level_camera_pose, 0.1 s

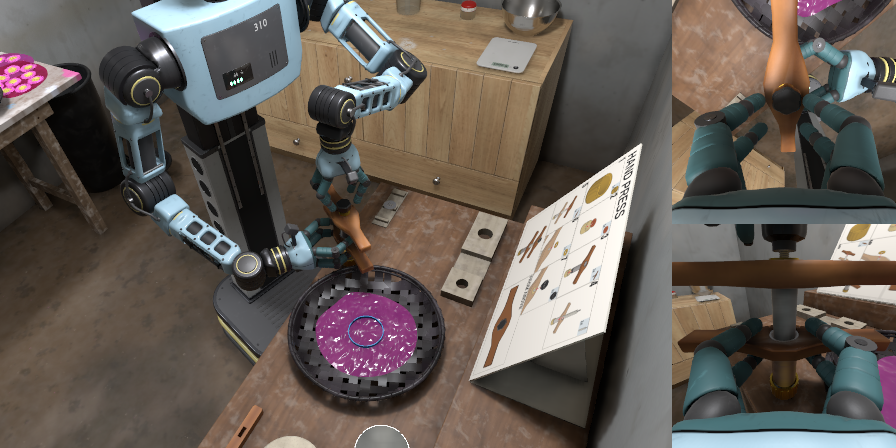R -51 858 781, 92 0 38, 38 -1 -92, 43, tips 19 -30 131, 19 30 131, -19 30 131, -19 -29 131. L -49 755 801, 0 100 -1, -94 0 -34, 38, tips 19 27 131, 19 -27 131, -19 -27 131, -19 27 131. Base. Camera 1745, -6 72 69, 100 8 0
R487715445592500538538499408043t500500500i500500500m500500500r500500500 L488689450500600499406500466038t500500500i500500500m500500500r500500500 B500500500

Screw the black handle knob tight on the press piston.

R487714445592500538538501408027t500512500i500488500m500488500r500511500 L487689450500600499405500468030t500495500i500505500m500510500r500495500
